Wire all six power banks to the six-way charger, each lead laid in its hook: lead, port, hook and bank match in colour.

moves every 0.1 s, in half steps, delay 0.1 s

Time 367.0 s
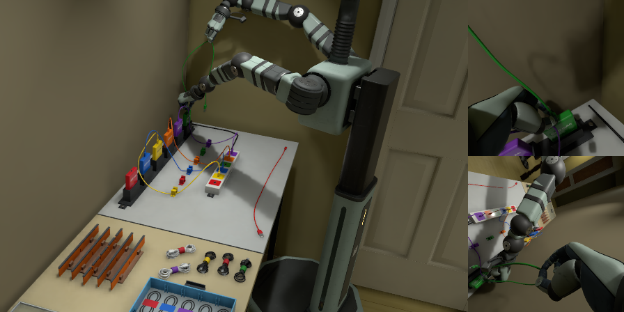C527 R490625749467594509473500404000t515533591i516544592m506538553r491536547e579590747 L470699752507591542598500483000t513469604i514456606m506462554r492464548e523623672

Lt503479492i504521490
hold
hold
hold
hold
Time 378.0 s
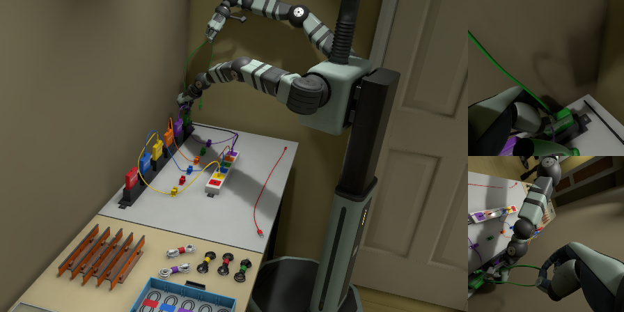C527 R490625749467594509473500404000t515533591i516544592m506538553r491536547e579590747 L471700752517590539598490482000t513467604i514454604m506463556r492466551e523626673

hold
Lm500500498r500499498
hold
hold
Lm500499498r500499499
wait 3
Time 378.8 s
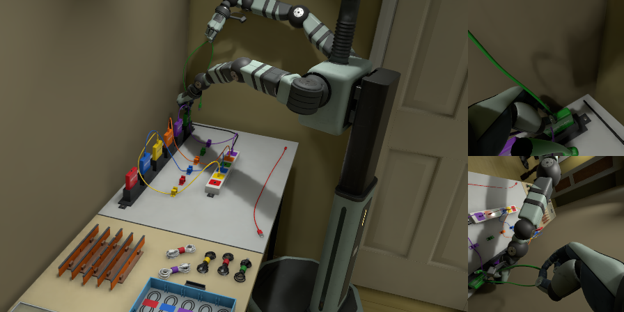C527 R490625749467594509473500404000t515533591i516544592m506538553r491536547e578590747 L471700752518590539598489481000t513467604i514454604m506462552r492464547e523627673

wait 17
L508516497
L508518497
L508520497
hold
L506512496
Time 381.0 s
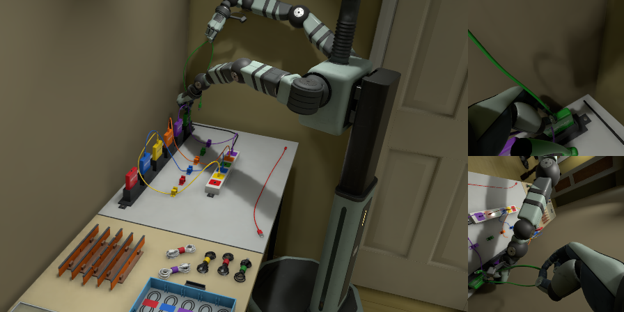C527 R490625749467594510473500404000t515533591i516544592m506538553r491536547e578590747 L471700752517590539598489481000t513467604i514455604m506462552r492464547e523628673

L504502495
L503502497
L503502497498500499500
hold
hold
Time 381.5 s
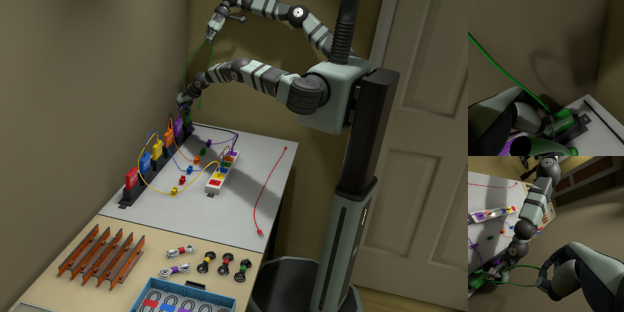C527 R490625749467594509473500404000t515533591i516544592m506538553r491536547e578590747 L470700752518591538597488481000t512468604i514455604m506462552r492464547e523627673

L504502495
hold
hold
hold
hold
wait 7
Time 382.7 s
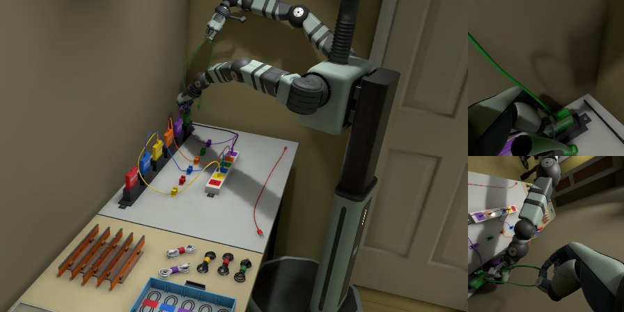C527 R490625749467594509473500404000t515533591i516544592m506538553r491536547e579590747 L470700752518591538597488481000t512468604i514455604m506462552r492464547e523627673

hold
hold
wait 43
L504498495t502484493i502513494m500501501
L505496494t501495497i500503498m500500502r500501503
L505496494t500507500i499492501m500501505r500503506
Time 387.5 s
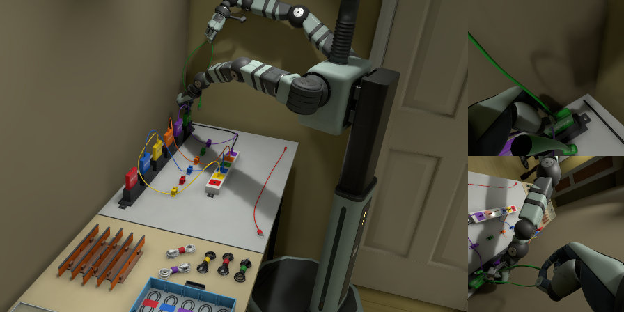C527 R490625749467594509473500404000t515533591i516544592m506538553r491536547e579590747 L471700752518591538597488481000t512468604i514455604m506462552r492464547e523627673

Lt500511501i499489501m499501506r500503506
L502494495t500512501i499488501r500501505
L501490492t500507501i499493501r500499503
L499480482i499498500m500500502
L498466475
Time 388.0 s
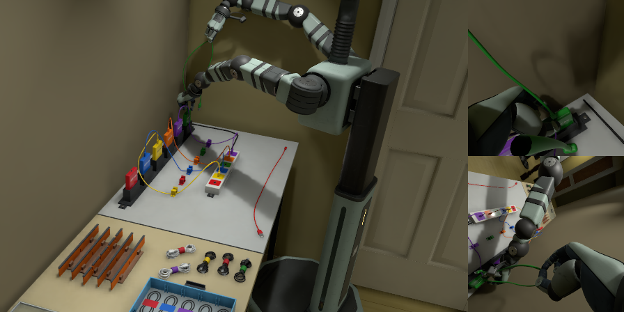C527 R490625749467594509473500404000t515533591i516544592m506538553r491536547e579590747 L471699751518591538597488481013t512479604i513442605m505463559r492467554e523625672

L504454476i500501500m500500502
L511446476501502503500m500500502
L522448479502502505500
L533456480502504505500
L540476479500504504500m500500501
